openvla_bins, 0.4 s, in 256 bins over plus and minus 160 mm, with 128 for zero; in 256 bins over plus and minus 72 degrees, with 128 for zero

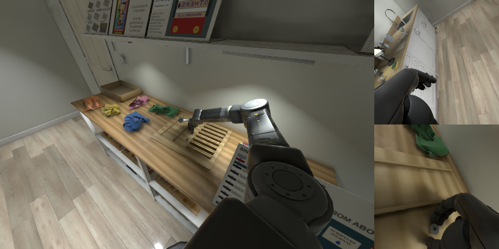R 31 46 903, 0 78 62, -18 -61 77, 27, tips 15 26 124, 24 68 125, 6 69 125, -10 40 67, -21 39 60. L -473 304 65, 0 78 62, 96 18 -22, 96, tips 15 12 123, 21 -106 124, 4 -106 125, -13 -107 122, -28 -104 102. Base. Head -43 39. Camera 622, 0 -78 -62

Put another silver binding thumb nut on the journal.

128 128 128 128 128 128 39 128 134 129 128 122 128 128 122 128 128 128 128 128 128 128 128 128 128 128 128 128 255 128 128 128 128 128 128 128 128 128 128 128 128 128 128 128 128 128 128 128 128
